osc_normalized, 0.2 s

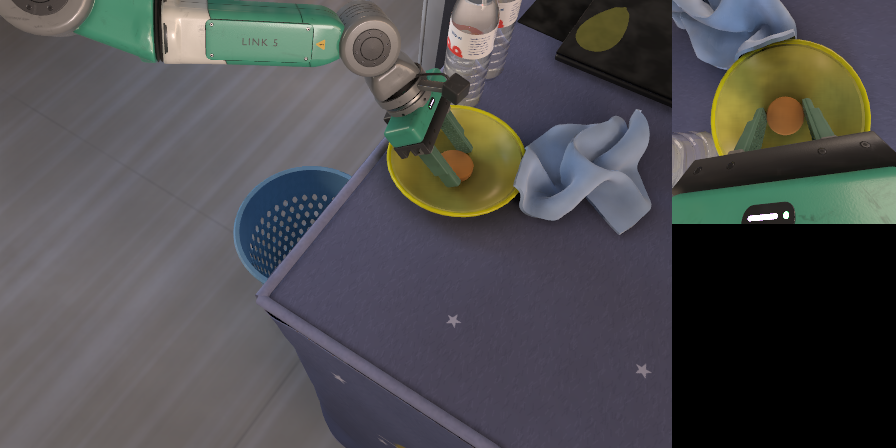R 562 71 690, 59 13 -80, 22 -97 0, 51. Camera 748 -438 1384, -33 41 -85, 82 57 -4

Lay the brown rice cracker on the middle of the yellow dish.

[-0.001, 0.000, -0.010, 0.000, 0.000, 0.000, -0.24]
